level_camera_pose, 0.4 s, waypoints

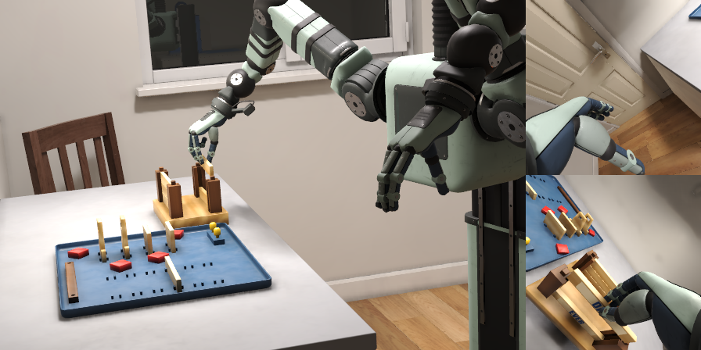R -168 413 2055, -5 100 -1, -96 -5 -28, 5, tips 12 29 105, 18 47 106, 2 46 106, -8 34 56. L 177 287 1104, 0 100 0, 86 0 50, 81, tips 13 10 103, 18 -89 104, 3 -89 105, -11 -90 102. Base. Camera 554, -1 22 98, 100 7 0
R458603764495600499404495472005t500500500i500500500m500500500r500500500 L544572526500600500586500550081t500500500i500500500m500500500r500500500 B500500500

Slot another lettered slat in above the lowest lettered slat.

R457605764495600495405494471000t499510497i500496499m501494497r500500499
